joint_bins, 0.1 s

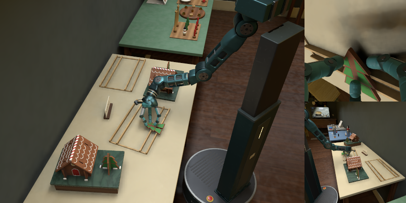R joints -45 23 52 73 -59 122, 263 441 30, -52 38 -77, -19 -93 -32, 40, tips 0 -28 152, 24 14 152, -25 14 152. Torso joints 812. Base. Camera -665 1169 1284, 58 -46 -68, -62 -78 0

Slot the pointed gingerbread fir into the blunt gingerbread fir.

127 128 128 128 129 128 70 128 128 128 128 128 128 128 128 128 128 128 128 128
